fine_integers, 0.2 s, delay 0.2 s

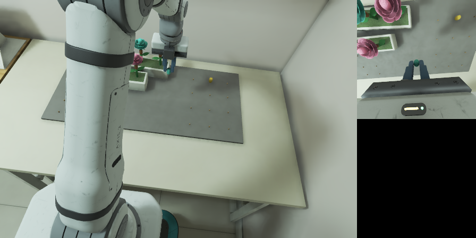R 581 -90 178, 0 0 -100, 0 -100 0, 15. Base. Camera 13 -130 738, 54 -2 -84, 9 -99 8
58074,-8952,17821,31373,20,-48,1488,0,0,0

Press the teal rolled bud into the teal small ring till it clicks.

60136,407,21767,31421,21,-29,1220,8,1,-1
